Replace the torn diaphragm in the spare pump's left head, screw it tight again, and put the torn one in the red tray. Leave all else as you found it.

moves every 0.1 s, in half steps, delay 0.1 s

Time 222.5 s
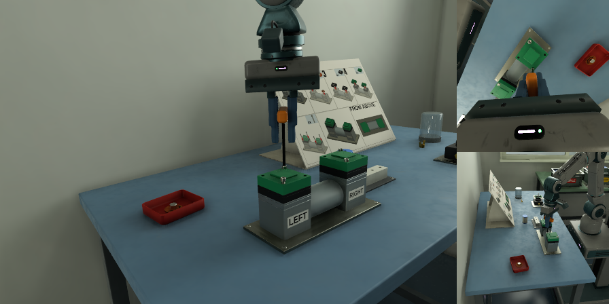C515 R524534379500600500405500530015e600445346

R500502500500624500500
R500502500500624500500
R500502500501624499500
R501502499500622500500
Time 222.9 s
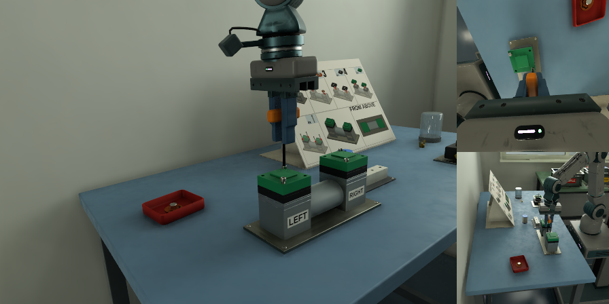C515 R524534379500600500459500591015e600445345

R501502499501622501500
R500502500500624500500
R500502500500624500500
R500502500500624500500
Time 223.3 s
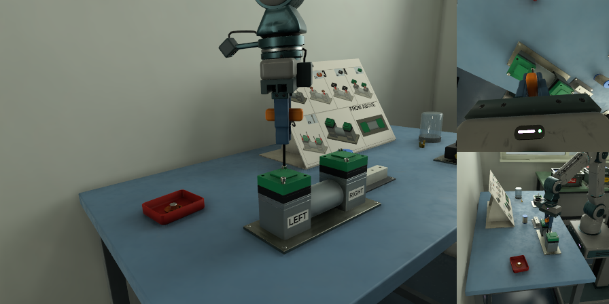C515 R524534379500600500540500592015e599445344

R500502500501624501500
R500502500500622500500
R500502500500622500500
R500502500500622500500
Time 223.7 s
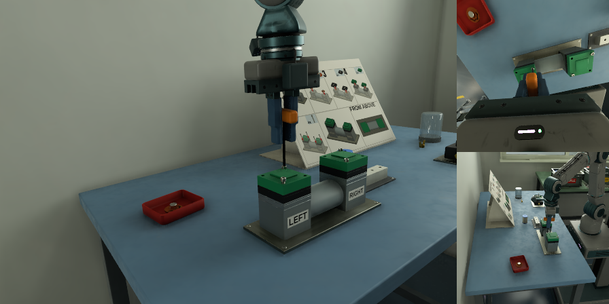C515 R524534379500600500595500532015e599445344

R500502500501624501500
R500502500501624501500
R500502500500622500500
R500502500500622500500
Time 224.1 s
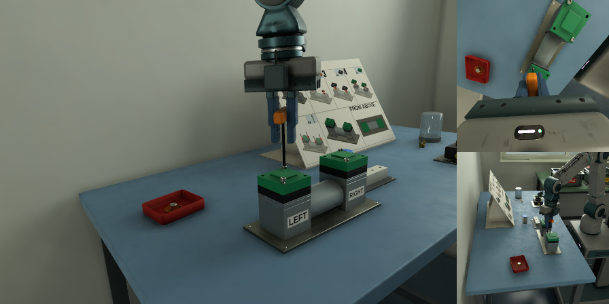C515 R524534379500600500587500451015e598445343

R500502500500620500500
R501502499501608501500
R500502500500590500500
R500502500500556500500
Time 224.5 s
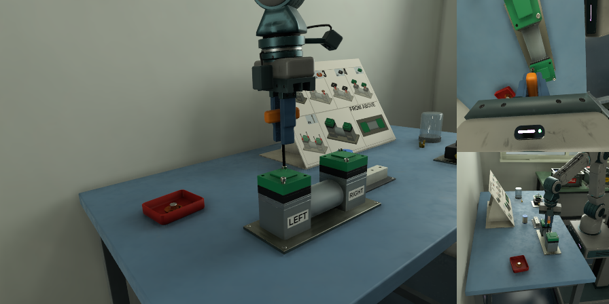C515 R524534379499600500528500404015e598445342

hold
hold
hold
R500494500500488500500
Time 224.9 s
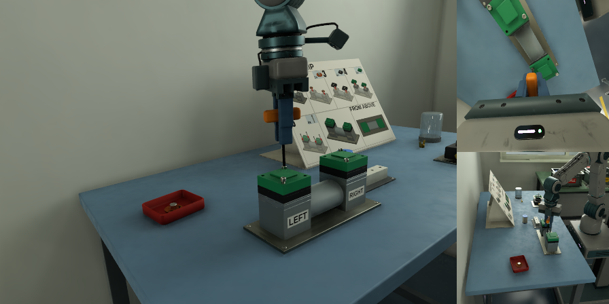C515 R524534379500600500511500401015e598445342

R500488500500472500500
R500488500500436500500
R501494499499404499500
R500498500499384499500
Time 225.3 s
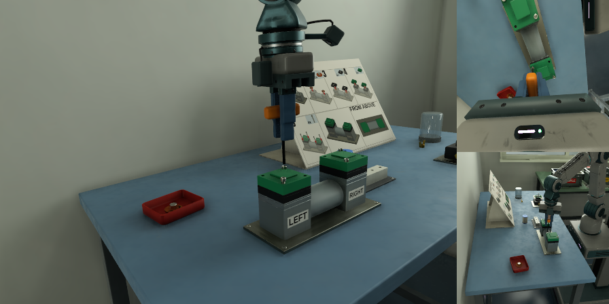C515 R524532379500600500540500408015e599445342

R500500500499380499500
R500500500500378500500
R500500500500378500500
R500500500499378501500
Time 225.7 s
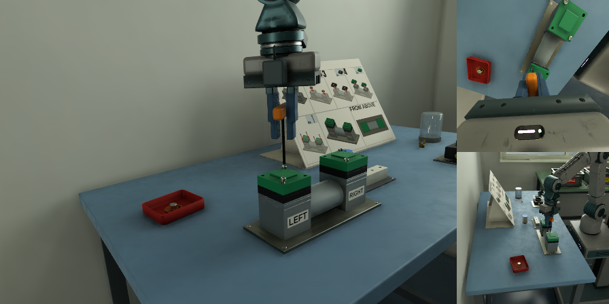C515 R524532378500600500594500467015e599445343

R500500500497380500500
R500500500499380499500
R500500500499378499500
R500500500500378500500
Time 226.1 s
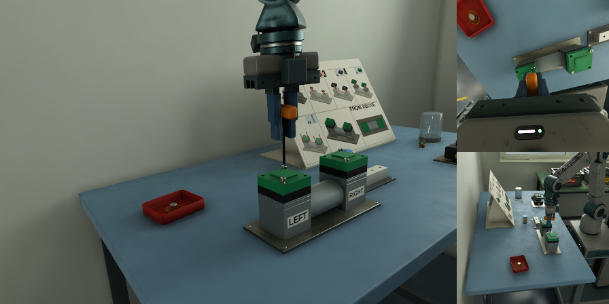C515 R524532378500600500588500548015e599445343

R500500500500378500500
R501498501500380500500
R500500500499378499500
R501500501499378499500
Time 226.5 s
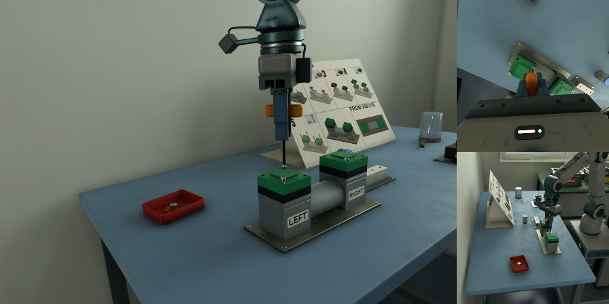C515 R524532378500600500523500597015e600445344

R500500500500378500500
R500500500500380500500
R500500500500380500500
R500500500499378499500
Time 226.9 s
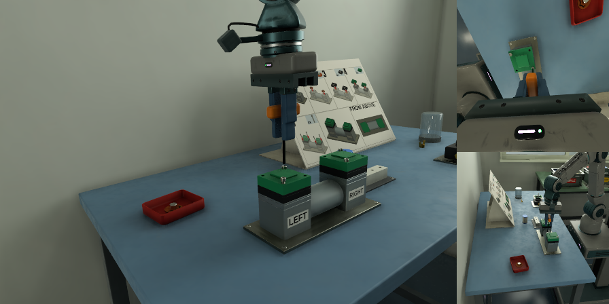C515 R524532378500600500443500582015e600445345

R500498500497378500500
R500500500497378500500
R500500500500380500500
R500500500500380500500
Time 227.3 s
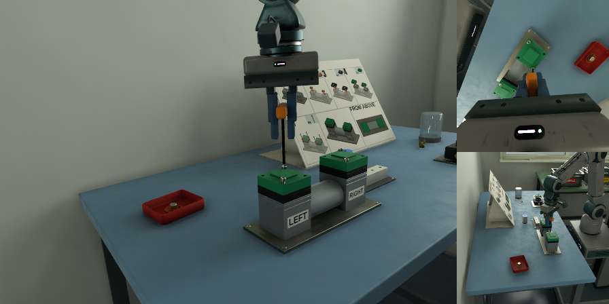C515 R524532378500600500401500513015e600445346

R501500501500384500500
R500502500499410499500
R500504500500440500500
R500508500500464500500
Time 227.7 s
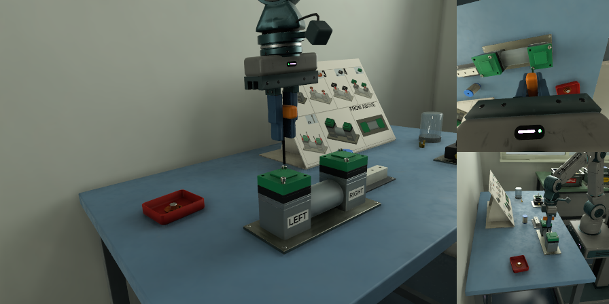C515 R524533378500600500416500446015e601445347

R501512501499478501500
R500510500
R500504500500496500500
hold
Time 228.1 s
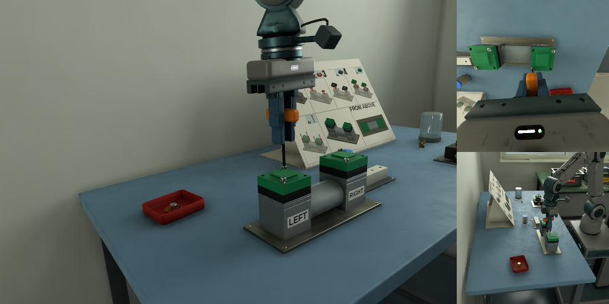C515 R524534379500600500424500435015e601445348

hold
hold
hold
R500504500500548500500
R500504500500594500500
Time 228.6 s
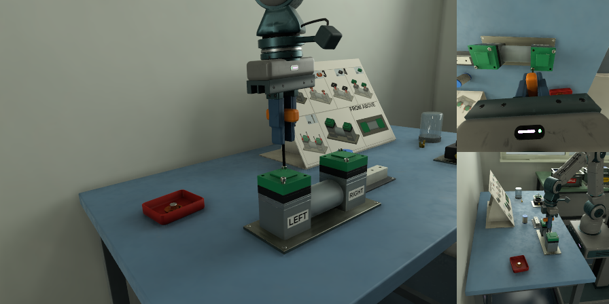C515 R524534379500600500425500434015e601445347

R500504500500620500500
R500504500500622500500
R500504500500624500500
R500502500500624500500
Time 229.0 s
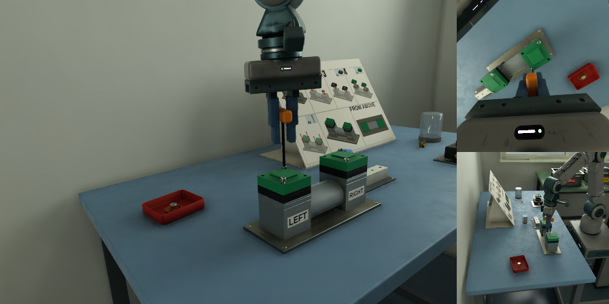C515 R524534379500600500400500499015e600445347

R500502500500624500500
R500502500500624500500
R499502499501622499500
R499502499501622499500
